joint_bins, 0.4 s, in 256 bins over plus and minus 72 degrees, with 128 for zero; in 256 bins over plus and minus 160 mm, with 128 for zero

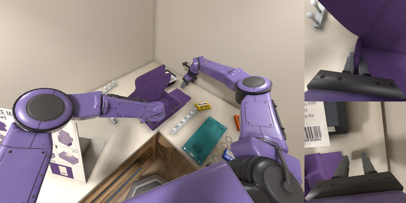R joints 99 48 59 53 96 72 -45, 650 -453 29, 22 9 -97, 40 -92 0, 40. L joints 111 -13 57 89 61 84 100, 479 -76 27, 49 22 -84, 39 -92 -1, 13. Torso joints 681. Base. Head -18 50. Camera 121 -24 592, 61 -20 -77, -31 -95 0

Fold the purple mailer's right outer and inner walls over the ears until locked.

127 128 128 128 128 127 128 107 128 128 128 128 128 128 128 19 128 128 128 128 128 128
